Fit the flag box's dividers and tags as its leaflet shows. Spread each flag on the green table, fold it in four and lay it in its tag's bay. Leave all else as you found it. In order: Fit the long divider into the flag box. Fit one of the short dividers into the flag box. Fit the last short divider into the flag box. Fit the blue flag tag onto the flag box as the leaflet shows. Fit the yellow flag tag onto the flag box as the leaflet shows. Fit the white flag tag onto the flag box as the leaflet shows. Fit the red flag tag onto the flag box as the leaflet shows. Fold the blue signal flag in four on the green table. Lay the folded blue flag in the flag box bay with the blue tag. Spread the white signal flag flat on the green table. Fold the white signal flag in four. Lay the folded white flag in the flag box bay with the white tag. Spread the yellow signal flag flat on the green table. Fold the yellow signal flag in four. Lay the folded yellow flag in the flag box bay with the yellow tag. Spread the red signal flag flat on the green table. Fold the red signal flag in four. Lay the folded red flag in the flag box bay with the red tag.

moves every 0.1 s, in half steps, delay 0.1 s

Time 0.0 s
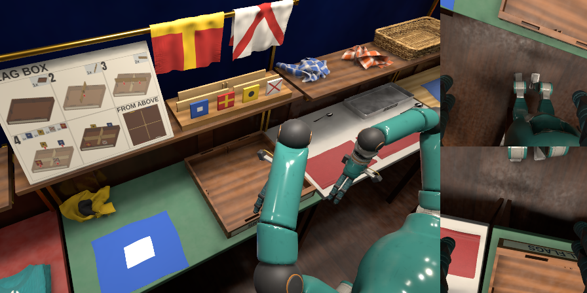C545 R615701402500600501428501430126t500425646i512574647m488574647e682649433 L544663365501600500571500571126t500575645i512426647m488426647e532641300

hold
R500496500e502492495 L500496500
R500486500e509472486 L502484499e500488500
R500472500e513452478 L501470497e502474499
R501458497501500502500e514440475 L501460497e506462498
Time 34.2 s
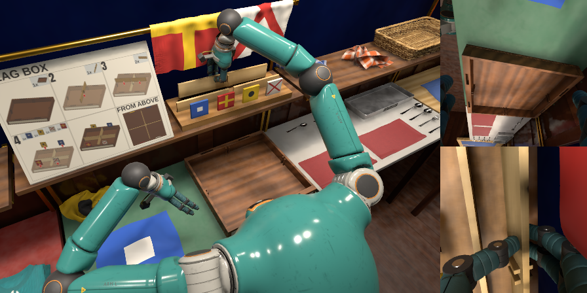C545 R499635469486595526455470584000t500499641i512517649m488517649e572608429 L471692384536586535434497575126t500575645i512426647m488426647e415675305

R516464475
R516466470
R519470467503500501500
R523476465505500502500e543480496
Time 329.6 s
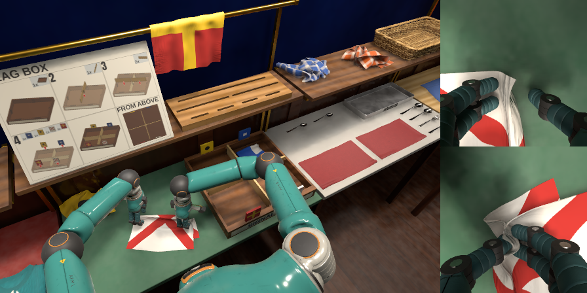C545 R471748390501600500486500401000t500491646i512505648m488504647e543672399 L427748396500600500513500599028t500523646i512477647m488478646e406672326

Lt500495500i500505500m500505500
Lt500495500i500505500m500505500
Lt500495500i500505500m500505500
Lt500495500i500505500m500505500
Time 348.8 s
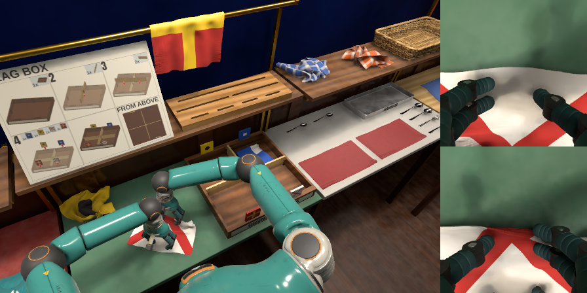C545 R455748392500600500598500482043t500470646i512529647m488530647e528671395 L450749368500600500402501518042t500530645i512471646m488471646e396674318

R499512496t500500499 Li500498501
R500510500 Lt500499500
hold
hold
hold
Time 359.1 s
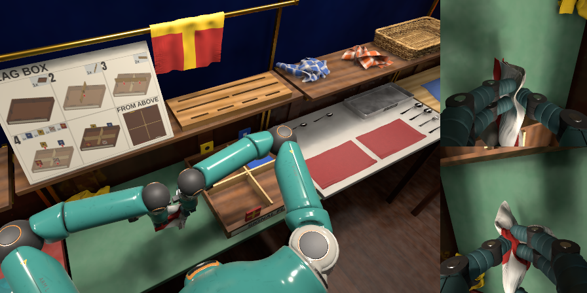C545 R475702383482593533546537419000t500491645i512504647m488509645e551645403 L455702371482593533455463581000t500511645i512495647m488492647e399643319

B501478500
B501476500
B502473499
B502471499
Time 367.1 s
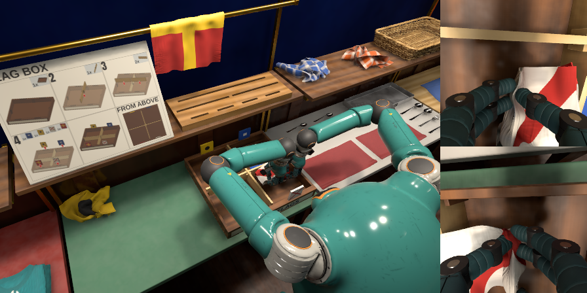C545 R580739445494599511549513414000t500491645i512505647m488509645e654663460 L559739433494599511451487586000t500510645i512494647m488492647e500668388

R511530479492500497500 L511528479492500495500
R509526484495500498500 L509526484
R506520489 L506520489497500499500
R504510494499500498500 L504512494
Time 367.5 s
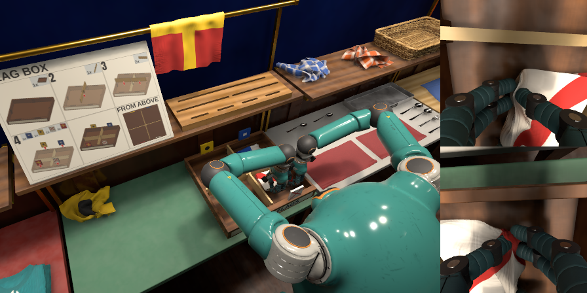C545 R582744441496600507549508413000t500491645i512505647m488509645e654667460 L562744429496600506451493587000t500510645i512494647m488492647e500672388

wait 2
R500504500
Li500507497
R500500500t500503498i500498498m500501500 L498498501t500497498i500502498m500503498
Rt500494500i500508499m500507501 L498496501t500505499i500492499m500494499
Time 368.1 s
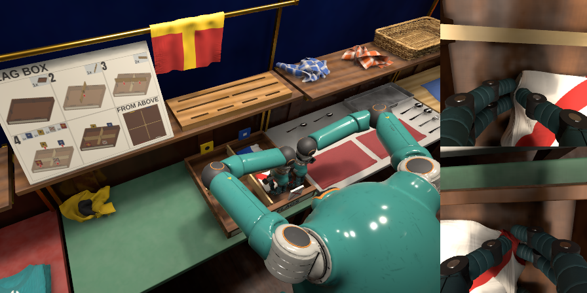C545 R583745440497600506549507413000t500491645i512505647m488509645e653667460 L562745428497600506451493587000t500510645i512494647m488492647e500672388

R500500500t500488501i500515500m500510502 Lt500511500i500487499m500488499
Rt500487501i500515500m500510501 Lt500511501i500486500m500487500
Li500491501m500491500
Ri500504500 Lm500496500
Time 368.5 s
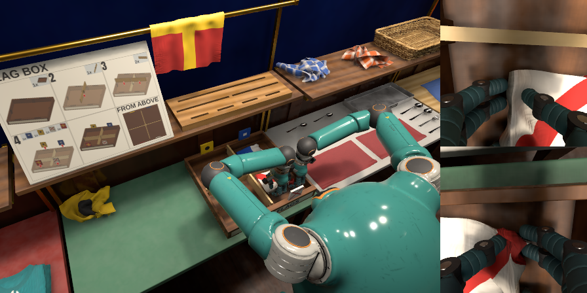C545 R583745440497600506549507413022t500480645i512518647m488519646e653667460 L562745428497600506451493587021t500520645i512482646m488481647e500672388

Rt500499500 Lt500501500m500499500
Rt500501500
Rt500501500
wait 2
R500488500 L500488500
R503472501 L499472498
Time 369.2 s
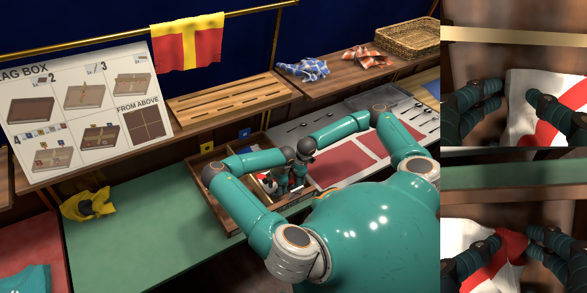C545 R583744440497600506549507413025t500478645i512521647m488521646e653666460 L562744428497600506451493587025t500522645i512480647m488479646e500672388

R503454501 L497454497
R503444501 L494446496
R504442505501500502500 L485442495503500501500
R505446507503500503500 L477444492503500503500
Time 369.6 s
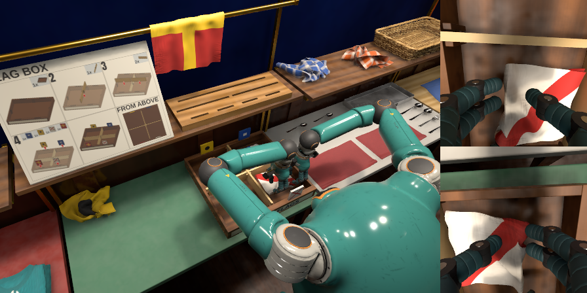C545 R583733441496600507549508413025t500478645i512521647m488521646e656660460 L560733427496600507451492587025t500522645i512480647m488479646e497665387

R505446509505500502500 L471444492503500503500
R504446509505500502500 L470446490503500503500
R503446507505500502500e509462496 L470448488505500502500
R505450507 L470450488505500502500
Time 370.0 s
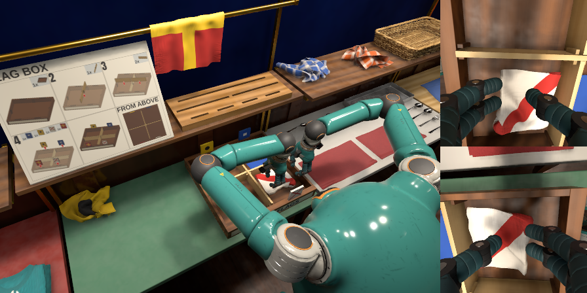C545 R584721443494599511549512414025t500478645i512521647m488521646e659653459 L554721425494599510451488587025t500522645i512480647m488479646e492658383

R502460506503500501500 L476458492
R502472506503500501500 L483472496501500502500
L492486497
R501496502
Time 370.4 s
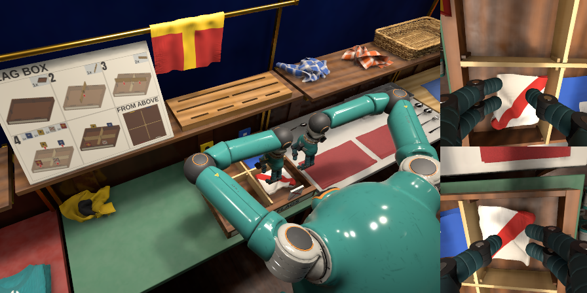C545 R585715444493599512549514414025t500478645i512521647m488521646e660649459 L550715424493599512452486586025t500522645i512480647m488479646e489654380

hold
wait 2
B500502500
B500505500
B500507500
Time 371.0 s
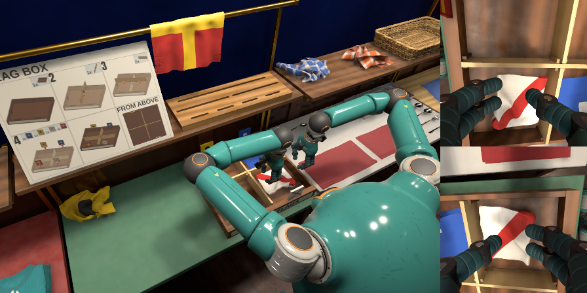C545 R585715444493599512549514414025t500478645i512521647m488521646e659649458 L550715424493599512451487586025t500522645i512480647m488479646e488654380

B500509500
B500512500
B500514500
B500516500
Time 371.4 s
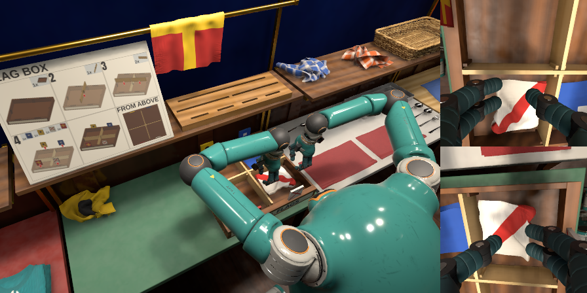C545 R581715441493599512549514414025t500478645i512521647m488521646e655649456 L546715422493599512451487586025t500522645i512480647m488479646e484654377

B500518500
B500520500
B500522501
B500524501
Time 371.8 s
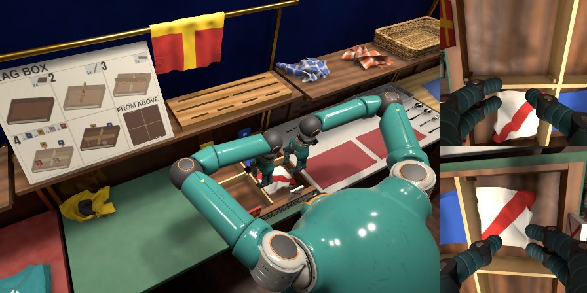C545 R574715437493599512549514414025t500478645i512521647m488521646e647649452 L539715418493599512451487586025t500522645i512480647m488479646e476654373

B500526500
B500528500
B499529500
B499531500
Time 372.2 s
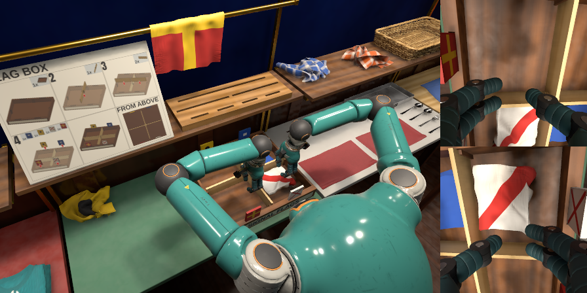C545 R563715432493599512549514414025t500478645i512521647m488521646e637649446 L529715412493599512451487586025t500522645i512480647m488479646e466654367

B500532500
B500534501
B500535501
B500536500
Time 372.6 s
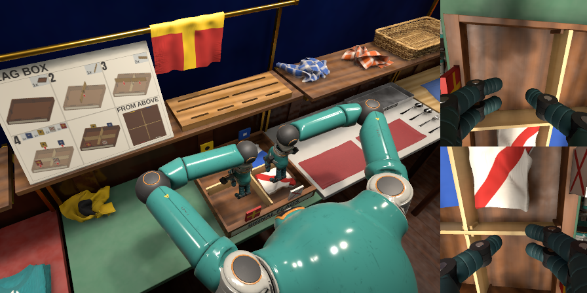C545 R551715425493599512549514414025t500478645i512521647m488521646e624649439 L516715405493599512451487586025t500522645i512480647m488479646e453654360

B500537500
B500538500
B500539501
B500540501
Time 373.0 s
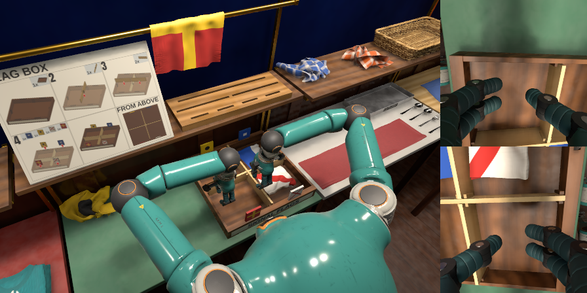C545 R535715416493599512549514414025t500478645i512521647m488521646e610649431 L500715396493599512451487586025t500522645i512480647m488479646e439654351

B500540500
B499540500
B499540500
B500541501
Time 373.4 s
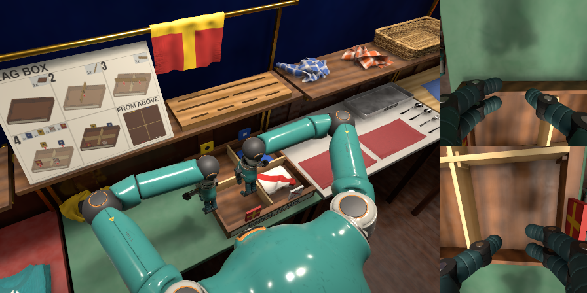C545 R520715407493599512549514414025t500478645i512521647m488521646e595649422 L485715387493599512451487586025t500522645i512480647m488479646e424654343

B500541501
B500541500
B500540500
B500540500
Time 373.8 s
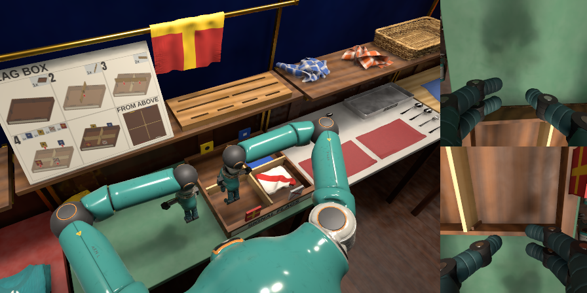C545 R506715399493599512549514414025t500478645i512521647m488521646e579649414 L471715379493599512451487586025t500522645i512480647m488479646e409654334

B500539501
B500538500
B500537500
B499537500
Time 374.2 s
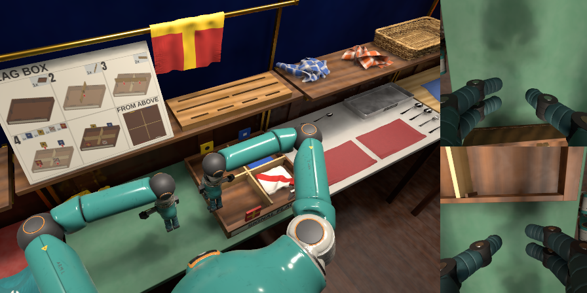C545 R491715391493599512549514414025t500478645i512521647m488521646e565649405 L457715371493599512451487586025t500522645i512480647m488479646e394654326

B499536501
B500535501
B500533500
B500531500
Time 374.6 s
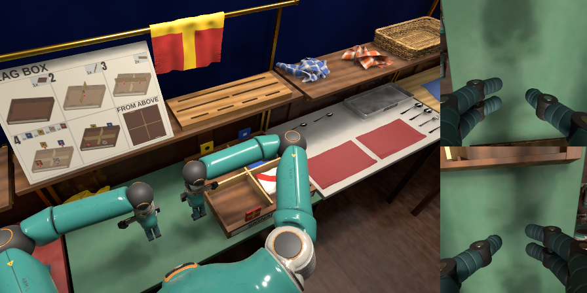C545 R478715383493599512550514414025t500478645i512521647m488521646e551649398 L443715363493599512451486586025t500522645i512480647m488479646e381654318

L501500502 B500530500
B500529500
B500527500
B500525501
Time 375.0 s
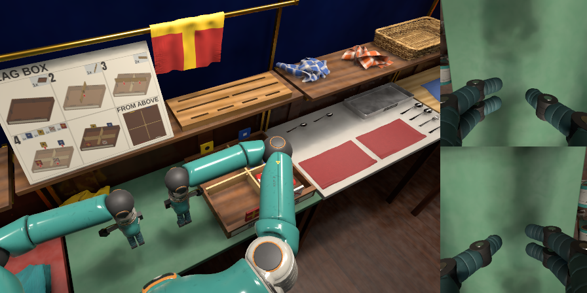C545 R467715377493599512549514414025t500478645i512521647m488521646e541649392 L432715357493599512451487586025t500522645i512480647m488479646e370654311

B500523501
B500521500
B500519500
B500517500
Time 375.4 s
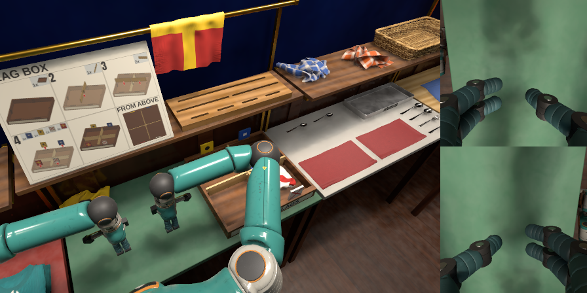C545 R458715372493599512550514414025t500478645i512521647m488521646e532649387 L423715352493599512451487586025t500522645i512480647m488479646e362654307

B500515500
B500512500
B500510500
B500508500
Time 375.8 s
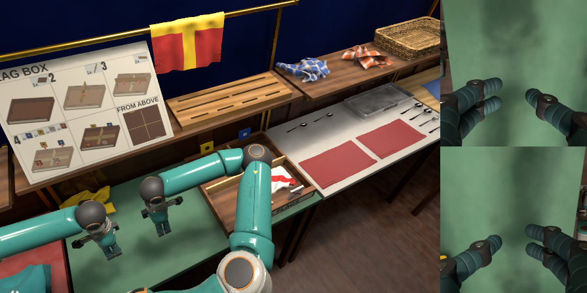C545 R453715369493599512550514414025t500478645i512521647m488521646e527649384 L418715349493599512451487586025t500522645i512480647m488479646e357654304

B500506500
hold
hold
hold
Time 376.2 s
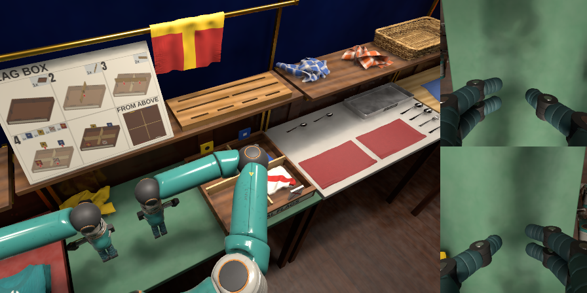C545 R451715368493599512550514414025t500478645i512521647m488521646e526649384 L416715348493599512451487586025t500522645i512480647m488479646e356654303

R485502506503500503500t500494500i500506500m500506500 L482502505505500502500t500506500i500494500m500494500
R465504509508500505500t500487500i500512500m500512500 L462504508508500505500t500512500i500487500m500488500
R449508513514500508500 L444508511512500508500
R441510519516502509500t500493500 L436508516516502509500
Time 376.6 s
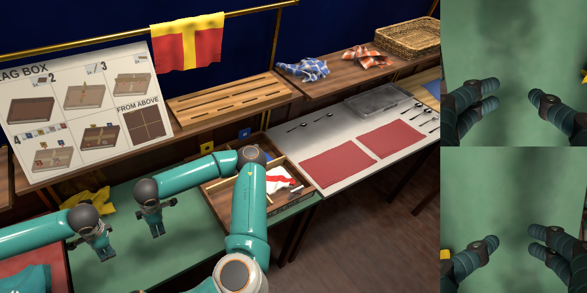C545 R446715369491598516549519415041t500470645i512528647m488528646e521650384 L411715349491598516451482585041t500530645i512472647m488472647e352654300

R435510521517502511500i500503500 L430508519519500510500
R433508520519500510500 L426508518520500512500
R431510520519500510500 L423510517520500512500
R432512524520500512500 L424510521520502512500
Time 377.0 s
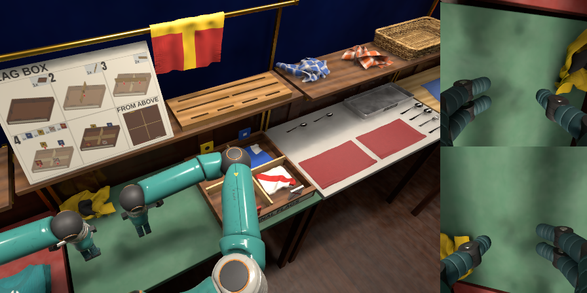C545 R432717374484594529547533418050t500466645i512532647m488533646e509653385 L396717353483594529453467582049t500534645i512467647m488467647e345654290

R436512533517500511500 L432512530517502511500
R441514542516500509500 L439514543514500509500
R447516551514500509500 L442514550514500508500
R448516554514500509500 L446514553514500508500
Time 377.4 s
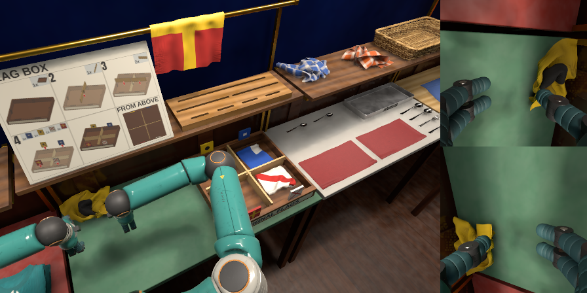C545 R418720382478589540544546423050t500466645i512533647m488533646e500657384 L381720361477589540457454577049t500534645i512467647m488467647e342657285

R451514551514500508500 L450514549514500508500
R457512544511500506500 L457514544512500508500
R465510537508500505500 L465510537511500506500
R475508529508500505500 L474506527508500503500
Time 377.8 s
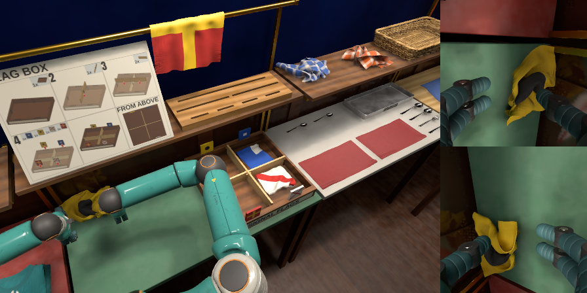C545 R408723393473584548541555427050t500466645i512533647m488533646e495660382 L371723372473583548460445573049t500534645i512467647m488467647e342660286

R486504514 L486504514
hold
L500500500
hold
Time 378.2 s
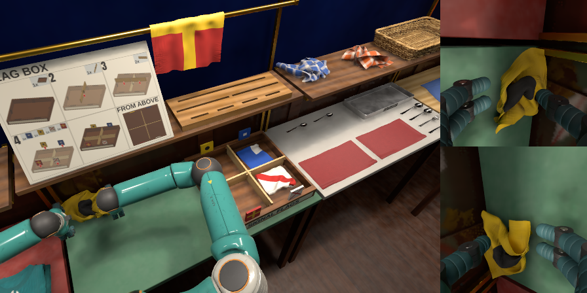C545 R405724395472582550540557429050t500466645i512533647m488533646e494661382 L369724375472582550460443572049t500534645i512467647m488467647e342660286

R500502500t500504500i500496500m500496500
R497512499t500503500i500498500m500498500
R493524498t500506499i500495499m500496499
R490534497t500501500i500499500m500499500
R488540496t500504500i500497500m500497500e483516494
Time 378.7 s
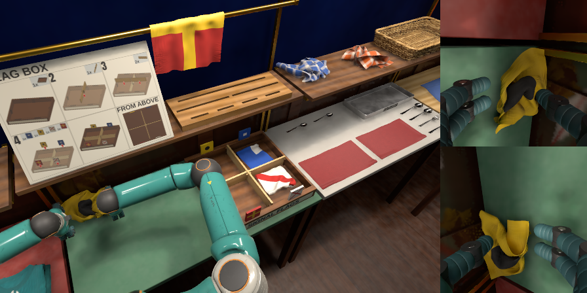C545 R404727395472582550540557429042t500470645i512529646m488530646e492663381 L368724375472582550460443572049t500534645i512467647m488467647e342660286

R487544494t500500501i500499501m500499501
R485544495t500502500i500498500m500499500
R486546497t500499500i500501500
R486546501i500501500
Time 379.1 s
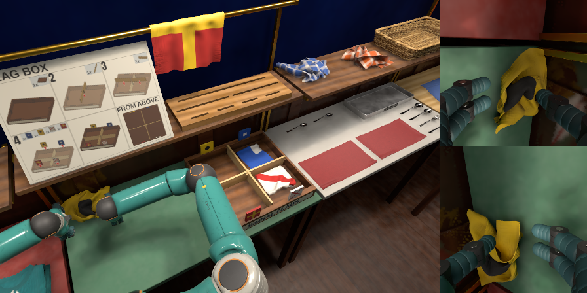C545 R402737394472582550540557429039t500472646i512528647m488528646e488668380 L368724375472582550460443572049t500534645i512467647m488467647e342660286

R484540513i500501500
R483532524
R482518531
R483506532
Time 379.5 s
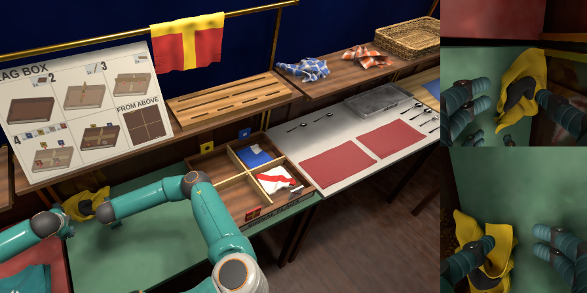C545 R398745398472582550541557429040t500471645i512528647m488528646e485673378 L368724375472582550460443572049t500534645i512467647m488467647e342660286

R483500528
R487498522
hold
hold
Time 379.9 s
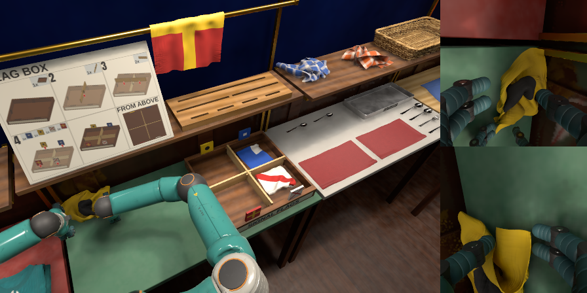C545 R395745403472582550540557429041t500471645i512528647m488528646e483673377 L368724375472582550460443572049t500534645i512467647m488467647e342660286

R500500500
hold
Rt500504500i500496500m500497500
Rt500505500i500495500m500496500
R498500501t500505500i500495500m500496500
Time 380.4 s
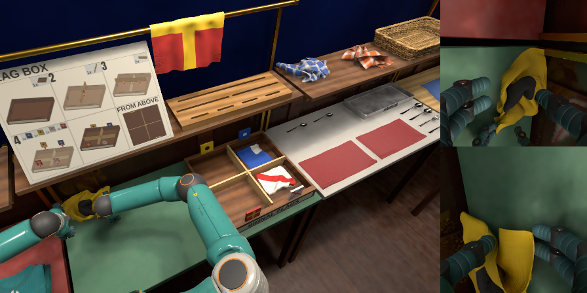C545 R395745403472582550540557429037t500473645i512527647m488527646e483673377 L368724375472582550460443572049t500534645i512467647m488467647e342660286

R499500503t500505500i500495500m500496500
R499500503t500505500i500495500m500496500
R499500503t500505500i500495500m500496500
Rt500505500i500495500m500496500
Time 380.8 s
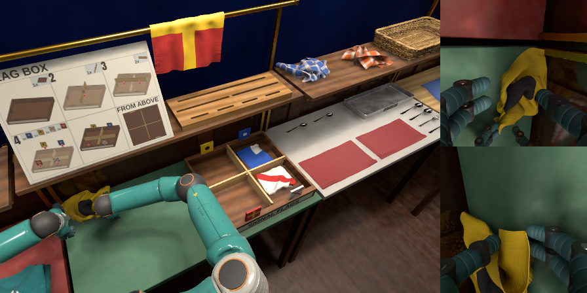C545 R395745404472582550541557429025t500479645i512521647m488522646e482673376 L368724375472582550460443572049t500534645i512467647m488467647e342660286

R498500501t500505500i500495500m500496500
R499502503t500505500i500495500m500496500
Rt500505500i500495500m500496500
R500502500t500505500i500495500m500496500
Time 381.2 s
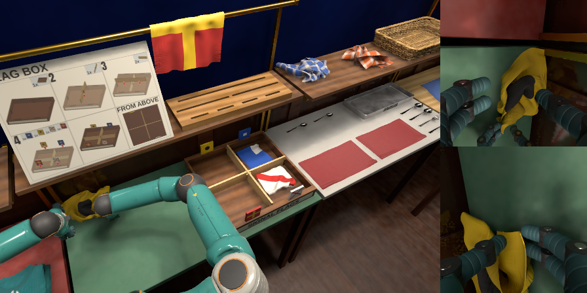C545 R394745404472582550541557429014t500485645i512515647m488518646e482673376 L368724375472582550460443572049t500534645i512467647m488467647e342660286

R500502500t500505500i500495500m500496500
R500504500t500505500i500495500m500496500
Rt500505500i500495500m500496500
Rt500505500i500495500m500496500
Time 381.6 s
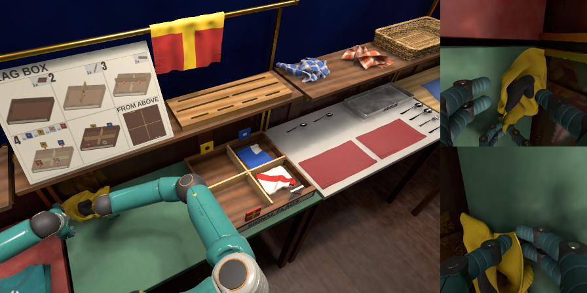C545 R394746404472582550541557429003t500491645i512509647m488513646e482674376 L368724375472582550460443572049t500534645i512467647m488467647e342660286

R500502500t500505500i500494500m500496500
Rt500505500i500494500m500496500
R500502500i500493499m500496500
R500502500m500495500
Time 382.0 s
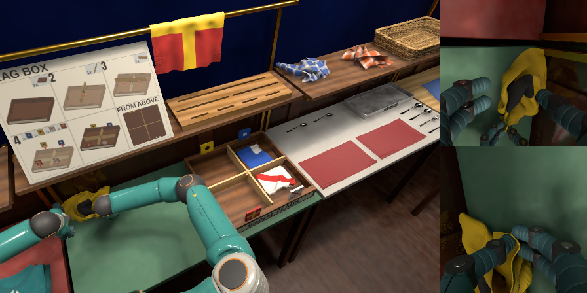C545 R394746404472582550541557429000t500495647i512506648m488509647e482674376 L368724375472582550460443572049t500534645i512467647m488467647e342660286

Rt500502499m500495500
Ri500495498m500494499
Rm500493499
Rt500505498m500497499
Rt500509496i500493497m500495497
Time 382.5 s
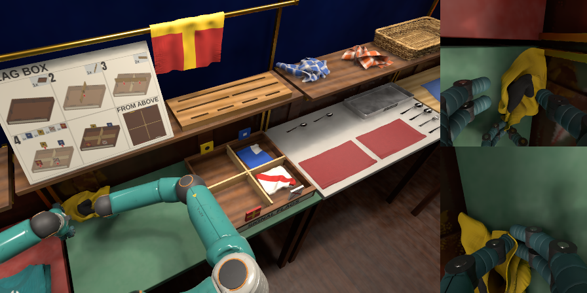C545 R394746404472582550541557429000t500495647i512503647m488507647e482674376 L368724375472582550460443572049t500534645i512467647m488467647e342660286

Rt500512494i500490495m500492496
Rt500513494
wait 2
R508488493 L505498492501502497500
R516474485 L510496481502504493500
R524462480 L515494473503506490500
R530458473 L517492468502508489500
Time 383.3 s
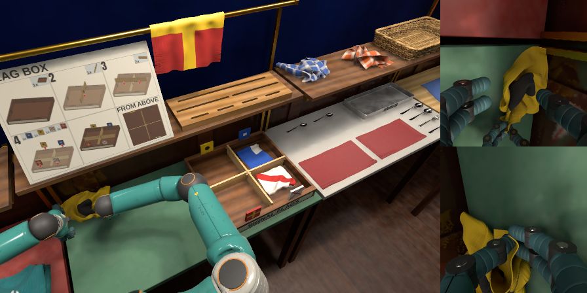C545 R397743402472582550540557429000t500495646i512503647m488507647e485671378 L370723372476582551459444572049t500534645i512467647m488467647e340660282

R535456469497500499500 L518492463501508487500e483486462
R541458467 L518492463501508485500
R543458466 L520492462502510484500
R544462464497500499500 L520494462502510484500
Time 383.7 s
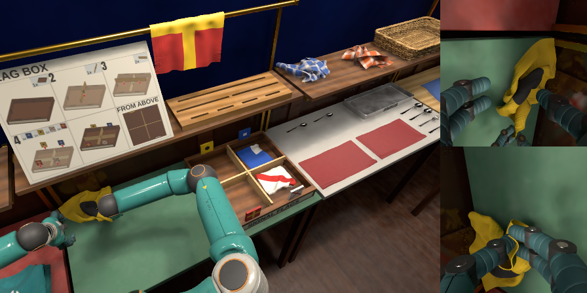C545 R405733395472582549541557428000t500495646i512503647m488507647e493665381 L374721364487584553458447574049t500534645i512467647m488467647e337658273

R544458464 L519492465502508484500
R545460466497500497500 L518492469501508485500
R545460466 L518490476501508485500
R543460466 L518490480501508485500
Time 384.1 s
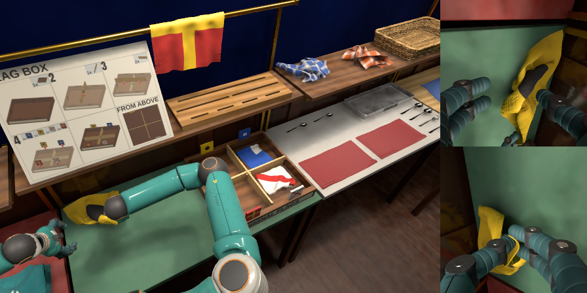C545 R414724388472583548541555428000t500495646i512503647m488507647e501659384 L379720357501584555457451576049t500534645i512467647m488467647e334656265

R541458467497500499500 L517492483502508484500
R540454470497500497500 L518492485502508484500
R537448475494502496500 L518490485502506484500
R537446479494500496500 L516490485501506485500
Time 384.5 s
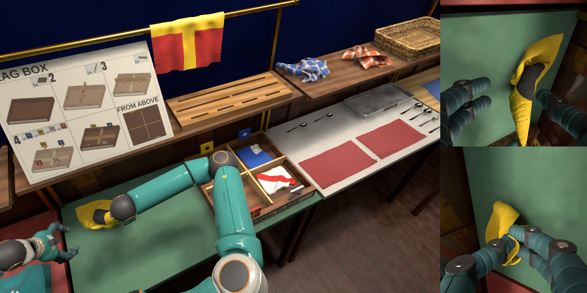C545 R423715381473584547542554427000t500495646i512503647m488507647e507653384 L383718354513582556456455577049t500534645i512467647m488467647e333655260

R535444480494500496500 L518492485501508485500
R535444480492500497500e529456497 L518492486502508484500
R535444480492500497500 L518492486502508484500
R535444480492500495500 L516490485502508484500
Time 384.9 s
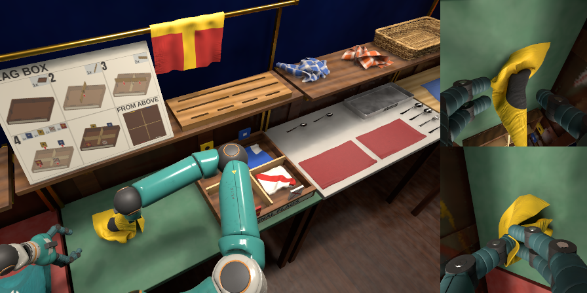C545 R431703376476587542543549424000t500495646i512503647m488507647e514644384 L387716350526579556454459579049t500534645i512467647m488467647e332655255

R533442481493500494500 L516490485502506484500
R533442481494500496500 L518492485501506485500
R530442484494500496500 L518492486501508485500
R524440489495500498500 L520490490502508484500
